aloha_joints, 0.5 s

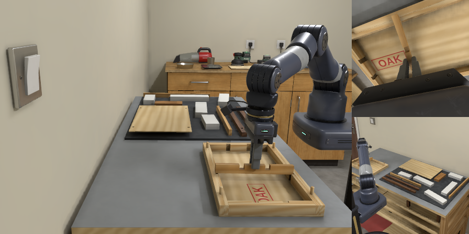R joints -51 70 29 -1 80 52, 480 515 58, 3 0 -100, 0 -100 0, 11. Torso joints 514. Base. Camera 703 1324 409, -2 -96 -27, -100 1 1
[-0.892, 1.221, 0.501, -0.021, 1.405, 0.900, 0.10, 0.514, 0.000, 0.000, 0.000]

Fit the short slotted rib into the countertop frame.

[-0.895, 1.221, 0.517, -0.021, 1.388, 0.903, 0.01, 0.514, 0.000, 0.000, 0.000]
